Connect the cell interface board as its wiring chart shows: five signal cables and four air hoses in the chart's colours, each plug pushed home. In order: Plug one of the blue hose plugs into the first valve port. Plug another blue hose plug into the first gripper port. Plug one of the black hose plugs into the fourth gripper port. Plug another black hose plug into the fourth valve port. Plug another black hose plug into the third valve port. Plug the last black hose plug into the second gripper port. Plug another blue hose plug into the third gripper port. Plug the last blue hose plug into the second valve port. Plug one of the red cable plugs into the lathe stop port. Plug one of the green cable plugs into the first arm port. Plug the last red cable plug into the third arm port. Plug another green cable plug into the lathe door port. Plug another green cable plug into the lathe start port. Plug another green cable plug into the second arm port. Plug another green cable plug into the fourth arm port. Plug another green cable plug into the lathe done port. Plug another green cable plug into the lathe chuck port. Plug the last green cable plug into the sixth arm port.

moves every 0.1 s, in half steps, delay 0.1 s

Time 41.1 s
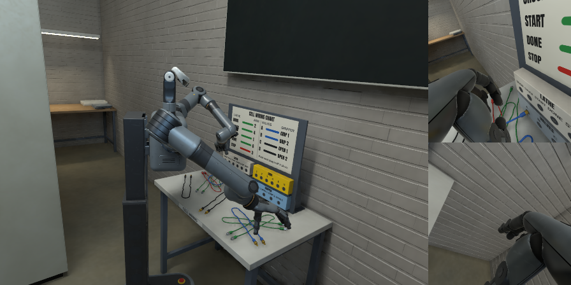C516 R565649469527596494595475521096t517487622i529606623m506607625r482607621e466552450 L532640666532591526544510411008t518471608i525436609m506456575r487460567e482550684

R501498503 L499500502 B500500480
R501498503 L499500504
R500498504
hold
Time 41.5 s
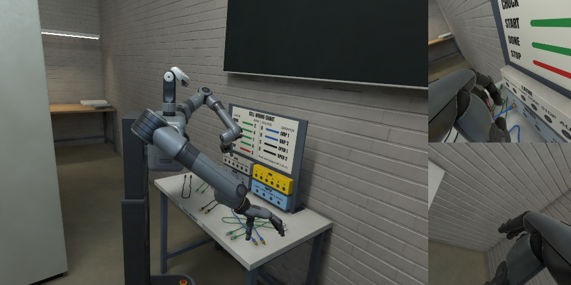C516 R558649461526596492596475514096t517487622i529606623m506607625r482607621e458552449 L538640660534591524537510408008t518471608i525436609m506456575r487460567e490550681

hold
L498500499
hold
hold
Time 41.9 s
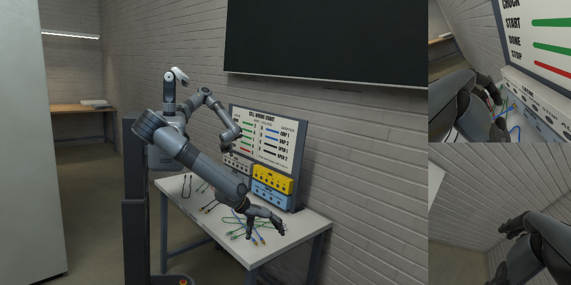C516 R558649462526596492596475515096t517487622i529606623m506607625r482607621e458552449 L538640660534591524538510408008t518471608i525436609m506456575r487460567e489550681

hold
L500514483503512499500t499503500i500497500
L500528461504526495500
L501540441507538492500i500497500
